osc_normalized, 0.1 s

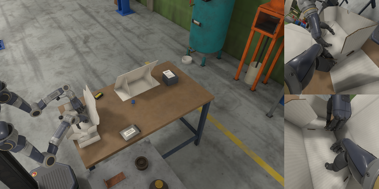R 487 24 817, 1 -1 -100, 71 70 0, 54, tips 15 13 124, 21 82 125, 3 81 125, -12 81 122, -27 82 109. L 514 154 837, 19 -1 -98, -1 100 -1, 0, tips 15 -42 122, 18 -54 125, 4 -54 124, -12 -54 121, -27 -53 109. Base. Camera 419 -1184 2186, 34 64 -69, 86 -50 -4

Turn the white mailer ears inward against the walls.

[0.001, -0.015, 0.112, -0.011, -0.027, 0.094, 0.01, -0.005, -0.012, 0.000, 0.000, 0.000, 0.000, 0.004, 0.006, 0.000, 0.000, 0.000, 0.000, 0.000, 0.000, 0.000, 0.007, -0.002, -0.006, 0.000, 0.000, 0.000, 1.00, 0.000, 0.000, 0.000, 0.000, 0.000, 0.000, 0.000, 0.000, 0.000, 0.000, 0.000, 0.000, 0.000, 0.000, 0.000, 0.000, 0.000, 0.000]
